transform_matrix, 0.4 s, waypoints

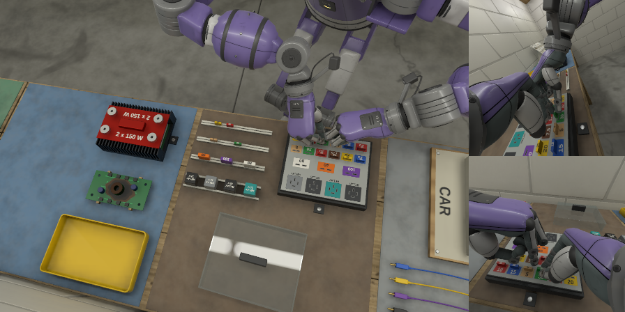R 430 184 56, -16 46 -87, 97 22 -6, 0, tips 15 35 125, 17 50 125, 7 44 63, -10 42 56. L 418 208 79, 14 -32 -94, -61 72 -34, 0, tips 21 -44 81, 17 -48 125, 6 -43 74, -10 -40 66. Base. Camera 800 256 827, -27 -28 -92, -54 84 -9
right matrix: -0.162 0.974 -0.157 0.430 0.859 0.218 0.464 0.184 0.486 -0.060 -0.872 0.056; gripper: 0.000; thumb: 0.015 0.035 0.125; index: 0.017 0.050 0.125; middle: 0.007 0.044 0.063; ring: -0.010 0.042 0.056
left matrix: -0.781 -0.607 0.145 0.418 -0.618 0.718 -0.319 0.208 0.090 -0.339 -0.936 0.079; gripper: 0.000; thumb: 0.021 -0.044 0.081; index: 0.017 -0.048 0.125; middle: 0.006 -0.043 0.074; ring: -0.010 -0.040 0.066
base: 0.000 0.000 0.000

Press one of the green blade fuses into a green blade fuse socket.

right matrix: -0.150 0.973 -0.175 0.432 0.860 0.216 0.462 0.184 0.487 -0.081 -0.870 0.053; thumb: 0.018 0.048 0.121; index: 0.018 0.046 0.123; middle: 0.007 0.045 0.062; ring: -0.010 0.043 0.055
left matrix: -0.784 -0.604 0.142 0.422 -0.614 0.723 -0.316 0.199 0.088 -0.335 -0.938 0.064; ring: -0.009 -0.040 0.067
